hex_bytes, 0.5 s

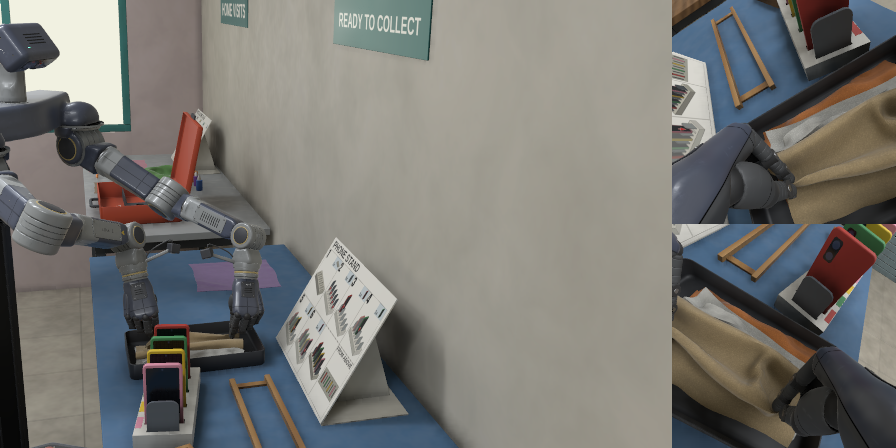R -407 767 1648, 8 95 30, 32 26 -91, 0, tips 6 45 123, 18 47 124, 6 45 65, -10 42 58, -22 41 53. L -224 776 1683, -24 95 19, -31 -26 92, 0, tips 13 -38 126, 17 -51 126, 6 -45 64, -10 -43 57, -22 -41 51. Base. Camera 820, 1 28 96, 100 -4 0

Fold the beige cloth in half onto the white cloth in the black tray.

7DD8228A8800800800FFF8008008008008008008008008008008008008008008007F6802842800800800FFC800800800800800800800800800800800800800800800800800800
